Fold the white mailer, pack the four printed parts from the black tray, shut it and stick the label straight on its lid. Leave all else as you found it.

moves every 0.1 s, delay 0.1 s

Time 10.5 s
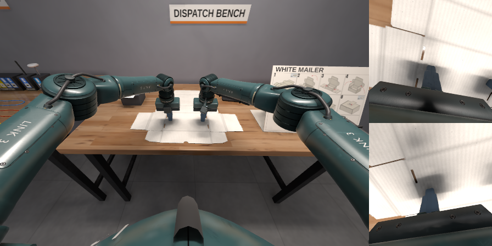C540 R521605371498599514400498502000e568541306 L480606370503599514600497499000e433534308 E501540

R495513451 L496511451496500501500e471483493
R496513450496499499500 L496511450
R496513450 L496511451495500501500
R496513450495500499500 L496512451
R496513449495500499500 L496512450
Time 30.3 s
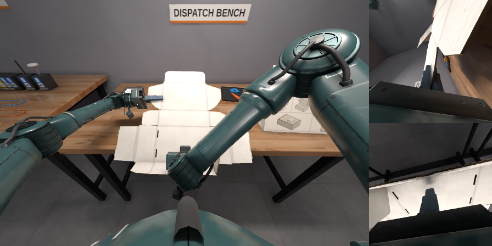C540 R498602321497576565400497499000e560515301 L474574376599500512494586551003e405560297 E501540

R503486528482496504500 L499499502
R502496528484494506500 L499499502500499499500
R501507526486493508500 L499499501501499499500
R501513518487495509500 L500501499506500499500
R500512510487498508500 L500502498512500499500
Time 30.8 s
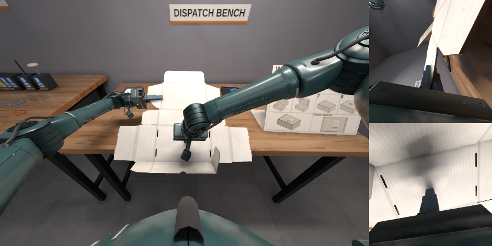C540 R499599335483590540401485492000e575518300 L473574377599499513494585552003e405560297 E501540

R500514507488500508500 L501503497514501499500
R500517507490501509500 L501504496514501499500
R500520506493504511500 L501504493514502499500
R500522505495506511500 L501504491514502499500
R500520503497504507500 L501505490514502499500
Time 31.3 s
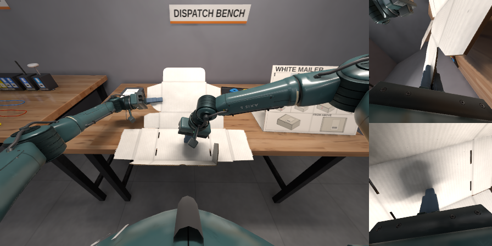C540 R499603337467591524406466498000e584527300 L473576375599494512495568573003e405565296 E501540

L500505489514502499510
L500500487515502499507
R500514502500501499500 L499494484516503499505
L498494482516504502500
L497495482515505506500
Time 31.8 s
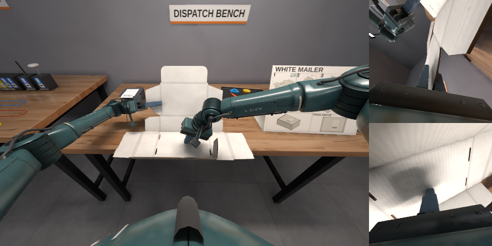C540 R499604338462590522408461500000e585528300 L473574367599490505499542591013e400567292 E501540

L496496484515504509500
L496497485514504510500e484484494
L495498486513503511500
L495498486512503512500
L495499486512502513500
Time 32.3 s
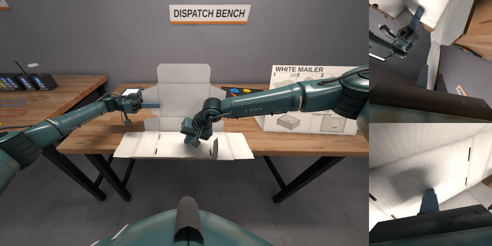C540 R499604338462590522408461500000e585528300 L472572359600506499500519598013e392560288 E501540

L495500486513501513500
L495501486513501513500
L495500488511501512500
L497501493507501508500
hold
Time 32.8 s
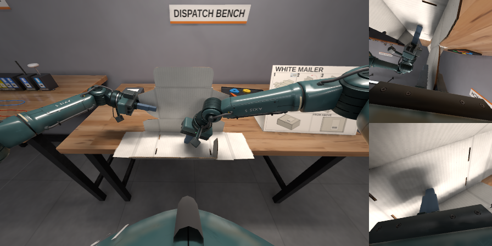C540 R499604338462590523408461501000e585529300 L470571351596528501500497600013e385553283 E501540

L499502501
hold
hold
L497510502496500501518
R499515501 L495520502493501502534
L494528502491501504500
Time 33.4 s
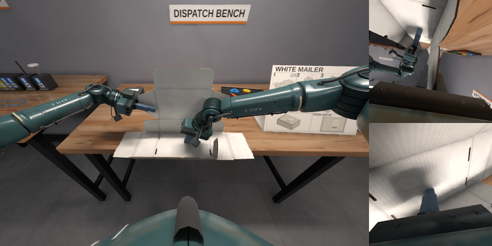C540 R499604338462590523408461501000e585528300 L469573351595530500501499600021e385554284 E501540

L494532503491501506539
L493533500491500507500
L491533497492501509532
L485530495497501511500
L480525494503501512518
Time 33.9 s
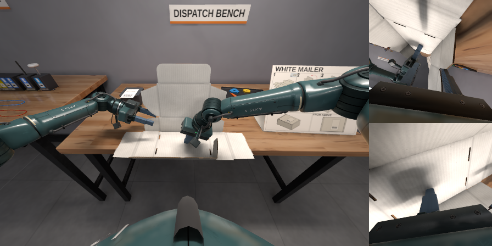C540 R499604338462590523408461501000e585528300 L466589350591540494501513599066e387556285 E501540

L476518492509501513500
L479510490511501515500e483484484
L493500484508501516500e485478486
L509492479503501516500
L523492481500500513500
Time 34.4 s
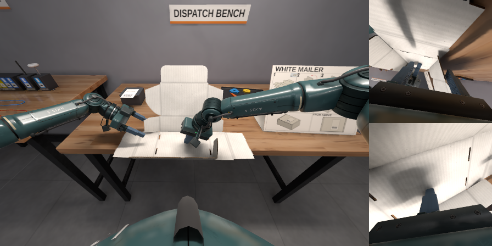C540 R499604338462590523408461501000e585528300 L458593343578563499501500600080e380547278 E501540

L532495487500500510500
L537501496500501508500
L538505505500501507500
L536512511499500506500
L532517514499500505500
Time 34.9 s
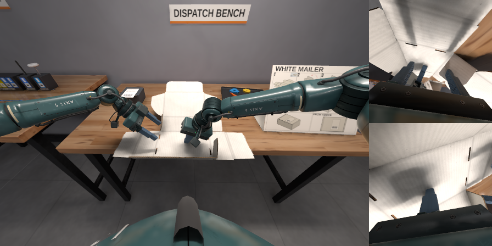C540 R499603338462590523408461501000e585528300 L475593340565576499501500600080e389543288 E501540

L523519514500500504500
L515517512
L507511507
L502505503
hold
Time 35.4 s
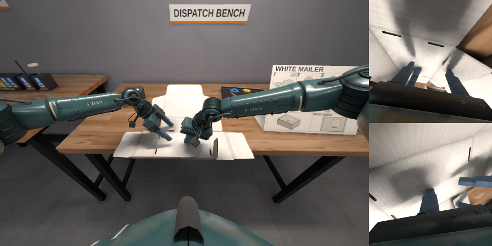C540 R499603338462590523408461501000e585528300 L484600344562579499501500600080e396545294 E501540

hold
hold
hold
L500502502
L499503503
hold
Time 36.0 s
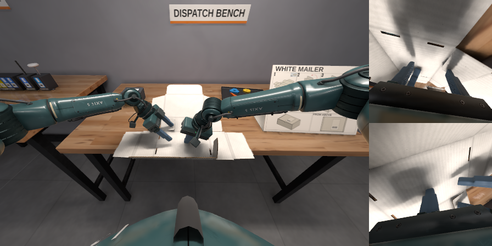C540 R499603338462590523408461501000e585528300 L484600345562579499501500600079e396545294 E501540

L499502503
hold
hold
L498480499499500500485e496487498
L495458497499500500470e494475495
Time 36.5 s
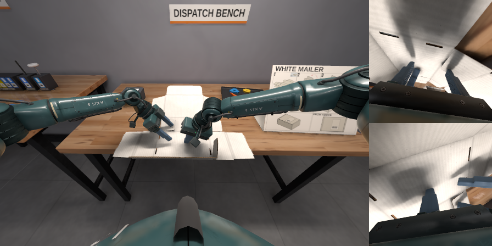C540 R499604338462590523408461501000e585528300 L484598344562579499501501600076e396544294 E501540

Re494504503 L493446496e490473492
L490452494500500500466
L479464492500500500500
L466483487499500501470
L455497484499500502500
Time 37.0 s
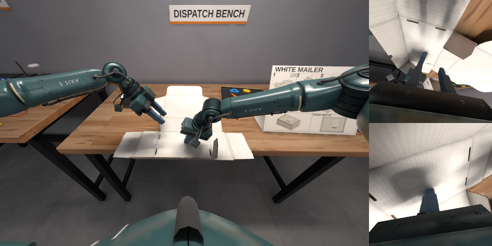C540 R499604338462590523408461501000e585528300 L475576340561579499501500600031e388535287 E501540

L451506482500500502477
L449511481500500502500
L450512479499500502487
L457515473499501502500
L467519466499501502500
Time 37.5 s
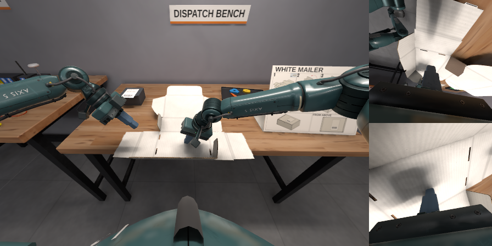C540 R499604338462590523408461501000e585528300 L450581328558581500501500600000e373538268 E501540

L477523459
L484525456
L489527455
L494527458
L508526469
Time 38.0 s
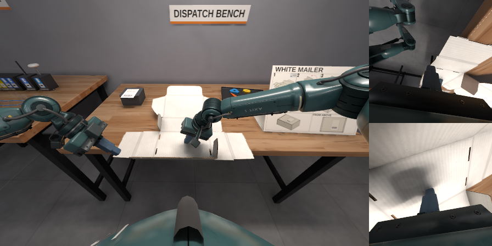C540 R499604338462590523408461501000e585528300 L442593305558582499501500600000e365543245 E501540

L521523484
L529518500
Re495506503 L529511513e508498534
L521500524500502500500e510495536
L511490532500504500500e511495533
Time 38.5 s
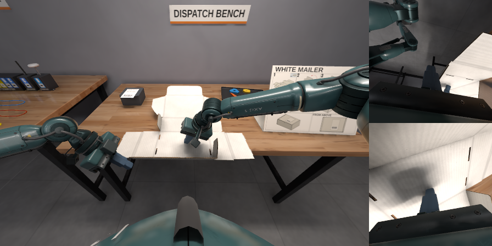C540 R499604338462590523408461501000e585528300 L454600305557582499502500600000e368543256 E501540

L509488534500507500500e514496534
L513490535500511500500e518496539
L519492532500514500500e523495542
L525496527500514500500
L530500520500514500500
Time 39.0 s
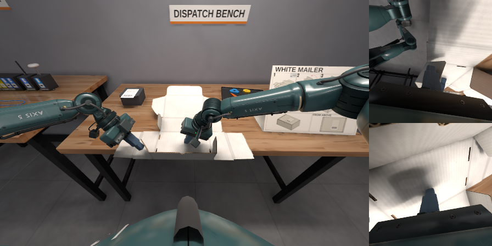C540 R499603338462590523408461501000e585528300 L462594321556582487522500598000e378540276 E501540

L534505513500514499500
L535509503500515499500
L534512494500514500500
L531513484500513500500
L527514479500510500500
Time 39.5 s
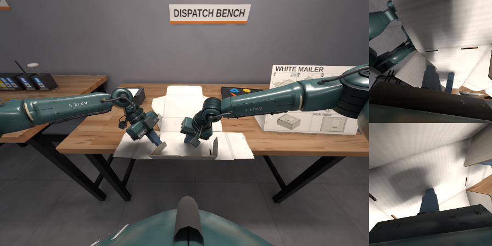C540 R499604338462590523408461501000e585528300 L479598320551582474546500589000e391543290 E501540

L522512481500506500500
L519506489500503500510
L517489506500501499508e512493510
L514472520499500499522e516486511
L504460525
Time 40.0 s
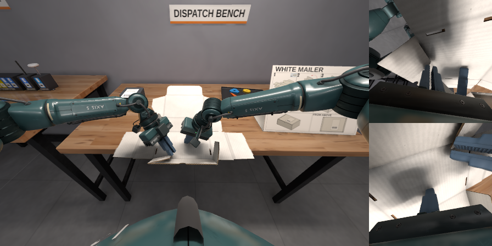C540 R499604338462590523408461501000e585528300 L489593320550582470551500586011e398542296 E501540

L494457522500499501531
L488461520501498502500
L487468521501496505527
L486479523502493508500
L485489525503490511522
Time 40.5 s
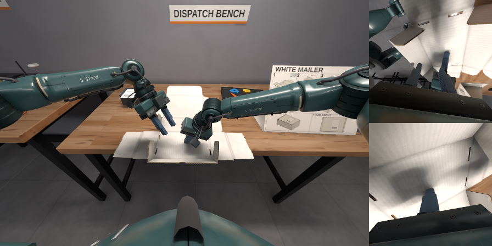C540 R499604338462590523408461501000e585528300 L484577329545586475546501589051e400532296 E501540

L484498524503489513500
L485501523504489514517
L486502523504489514500e511482502
L485502523504489514516
L485502523504489514500
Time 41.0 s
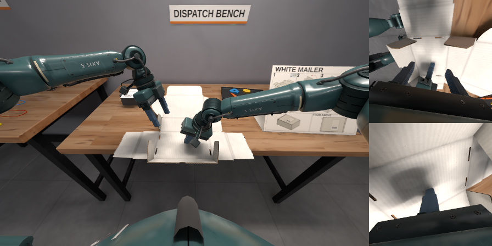C540 R499604338462590523408461501000e585528300 L476576341527596489527504596086e405524297 E501540

L485502522504488514516
L486501522504488514500
L486501521504489513510
L488501519503491511500
L490502514502493508500
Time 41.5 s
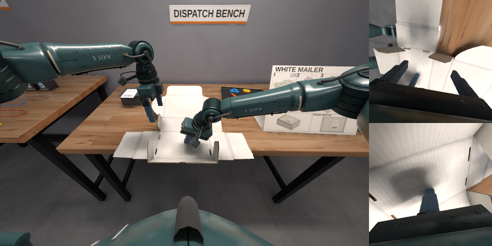C540 R499604338462590523408461501000e585528300 L469576351503600499505501600108e413519299 E501540

L495502508501497505500
hold
L499501502500500500500
L499502502
hold
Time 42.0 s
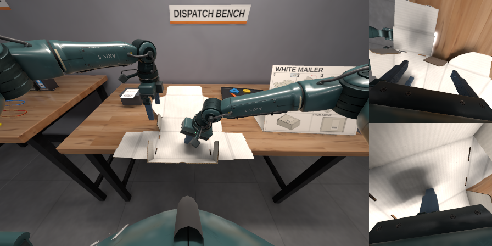C540 R499604338462590523408461501000e585528300 L468576353500600500503500600108e414518300 E501540

hold
hold
L501513505498500500500
L501525508495500500500
L501534507490500501500
L500531503488500501500
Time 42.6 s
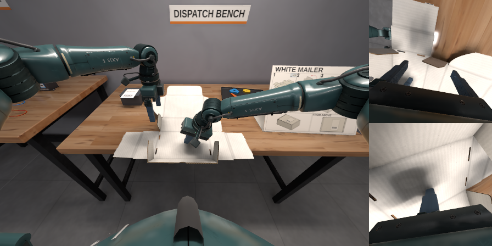C540 R499604338462590523408461501000e585528300 L468584354500600493503507600108e418524303 E501540

L500515493491500500500
L499497482495500500500
L499488476499500500500
L499490474
L500495472e482489490
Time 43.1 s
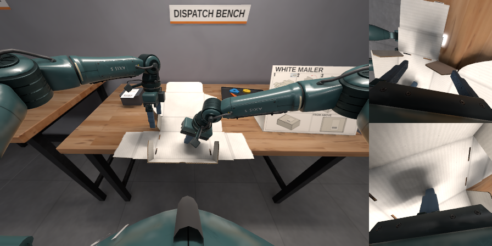C540 R499604338462590523408461501000e585528300 L468585347500599485503515599108e415523301 E501540

L500499472e483491490
L500503471498500500500e485496492
L499506473497500500500e487498493
L500508478
L500509484
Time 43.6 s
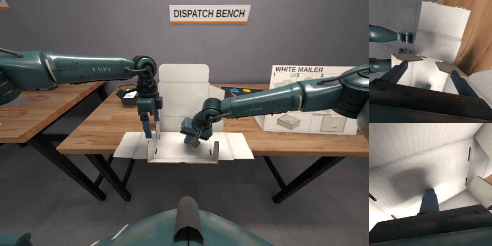C540 R499604338462590523408461501000e585528300 L468584332499599484503516599108e407520297 E501540

L500510492501501500500
L500510499503501499500
L501509505501500499500
L503510509499499500487
L505511511500498500500
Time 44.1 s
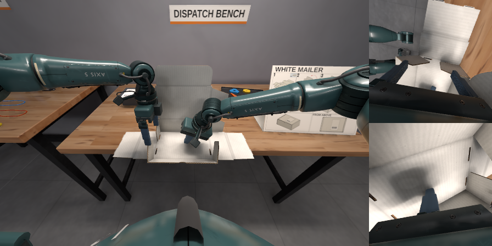C540 R499604338462590523408461501000e585528301 L469586330500599487503513599104e406521297 E501540

L505513512502498500474
L505514511506497500500
L505515510510497500478
L505516509514497500500
L504516507516496501480
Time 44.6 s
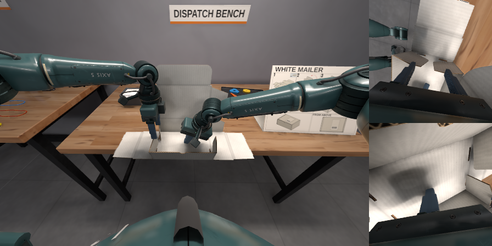C540 R499604338462590523408461501000e585528300 L472588335501600501498499600062e407520297 E501540

L502516504511497501500
L500513501505499500490
L498513500
L498514503500499500500
hold
